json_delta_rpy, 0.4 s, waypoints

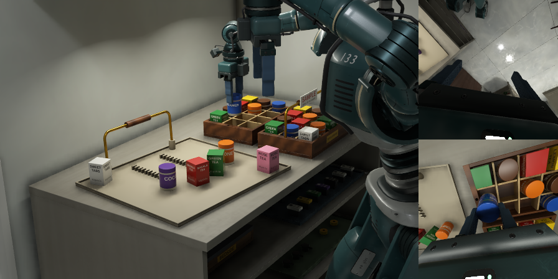R 301 -625 136, -1 0 -100, -62 -78 0, 44. L 334 269 437, 0 0 -100, 0 100 0, 110. Base. Camera 505 1489 776, -5 -94 -35, -100 7 -3

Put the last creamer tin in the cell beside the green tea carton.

{"right": {"position": {"x": -0.2, "y": 0.1, "z": -43.6}, "rotation": {"roll": -0.4, "pitch": 0.0, "yaw": 0.0}, "grip": 0.31}, "left": {"position": {"x": 0.5, "y": 0.0, "z": -0.6}}, "base": {"forward": -0.5, "left": 0.3, "turn_left": 0.0}}
